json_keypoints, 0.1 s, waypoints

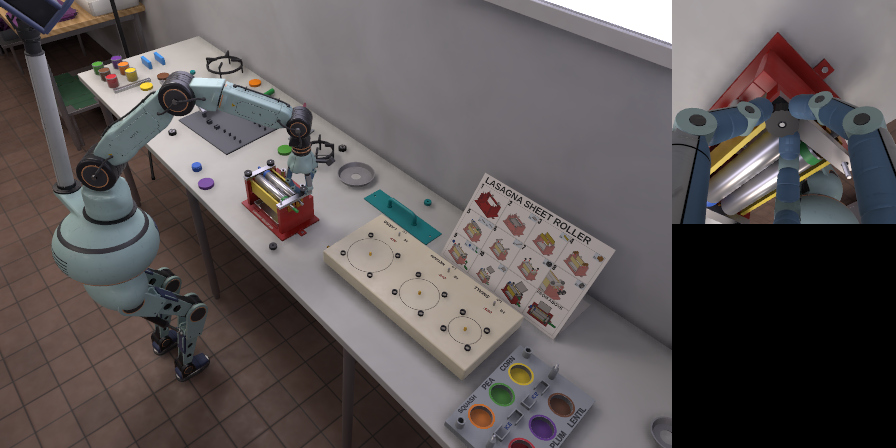R 422 -435 147, 1 -1 -100, -99 -17 0, 20, tips 0 -18 146, 16 4 146, -13 13 146. Base. Camera -436 -1447 1250, 51 51 -69, 71 -70 0
{"arm": {"points": [421.7, -433.9, 267.1, 442.0, -431.8, 147.2, 402.8, -438.6, 147.0], "thumb": [0.0, -18.5, 146.2], "index": [15.9, 4.0, 145.5], "middle": [-13.4, 13.2, 145.9]}, "base": [0.0, 0.0, 0.000]}

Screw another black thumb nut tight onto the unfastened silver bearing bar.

{"arm": {"points": [421.4, -431.6, 269.1, 434.5, -432.8, 149.1, 409.4, -433.2, 149.0], "thumb": [1.0, -2.4, 138.2], "index": [-7.9, 9.5, 135.5], "middle": [-3.1, -12.4, 133.9]}, "base": [0.0, -0.3, 0.000]}
